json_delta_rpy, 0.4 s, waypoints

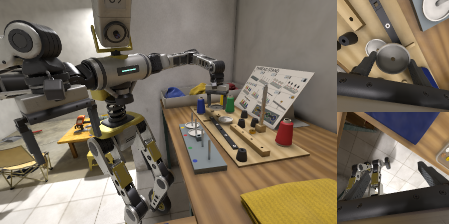R 310 -347 1037, 0 0 -100, 0 -100 0, 110. L 365 351 906, 0 0 -100, -100 0 0, 74. Base. Camera 681 -445 1208, -60 72 -35, 79 61 -9

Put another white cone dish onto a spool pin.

{"left": {"position": {"x": 33.0, "y": -141.3, "z": 14.0}, "rotation": {"roll": -0.2, "pitch": 0.3, "yaw": -1.1}, "grip": 0.58}, "base": {"forward": -0.1, "left": 0.0, "turn_left": 0.0}}
